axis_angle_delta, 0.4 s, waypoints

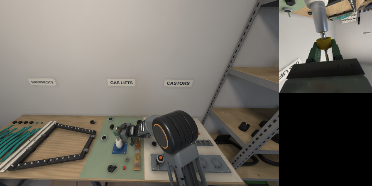R 468 336 213, 29 89 -36, -95 31 -1, 32. Base. Camera 31 169 766, 87 2 -49, 2 -100 0

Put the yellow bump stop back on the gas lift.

position: 0.0 0.0 -1.5; gripper: 5.2
base: 0.0 0.0 0.0
